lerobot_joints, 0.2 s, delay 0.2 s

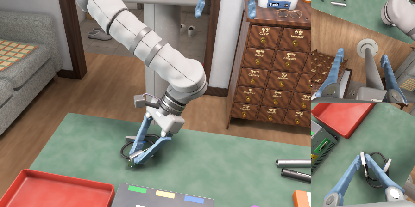R joints 82 -12 -119 55 -140 102 -87, 608 11 37, 30 -47 -83, -77 -63 7, 11. L joints 104 54 -78 130 -114 127 -140, 361 206 350, 0 0 -100, 10 -100 0, 124. Camera 1109 127 621, -78 -11 -62, -14 99 0
{"right_j1.pos": 81.6, "right_j2.pos": -12.4, "right_j3.pos": -118.8, "right_j4.pos": 54.5, "right_j5.pos": -140.1, "right_j6.pos": 101.8, "right_j7.pos": -87.4, "right_grip.pos": 8, "left_j1.pos": 103.8, "left_j2.pos": 53.7, "left_j3.pos": -78.3, "left_j4.pos": 129.9, "left_j5.pos": -113.8, "left_j6.pos": 127.2, "left_j7.pos": -140.5, "left_grip.pos": 100}

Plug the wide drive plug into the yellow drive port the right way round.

{"right_j1.pos": 83.5, "right_j2.pos": 0.9, "right_j3.pos": -111.5, "right_j4.pos": 74.0, "right_j5.pos": -144.3, "right_j6.pos": 90.2, "right_j7.pos": -76.2, "right_grip.pos": 0, "left_j1.pos": 103.5, "left_j2.pos": 53.5, "left_j3.pos": -78.6, "left_j4.pos": 129.5, "left_j5.pos": -114.2, "left_j6.pos": 126.9, "left_j7.pos": -140.6, "left_grip.pos": 68}
